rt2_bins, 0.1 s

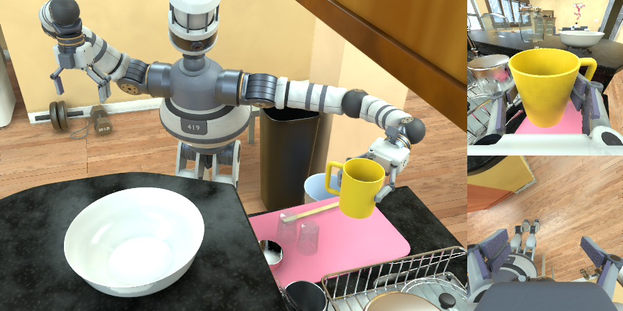R 345 -220 267, 0 0 -100, 0 -100 0, 120. L 472 519 191, 83 -51 -21, -52 -85 0, 84. Camera 1294 408 830, -79 -18 -58, -22 98 0

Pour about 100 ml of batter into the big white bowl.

0 128 128 128 128 128 128 0 135 114 138 128 129 127 97
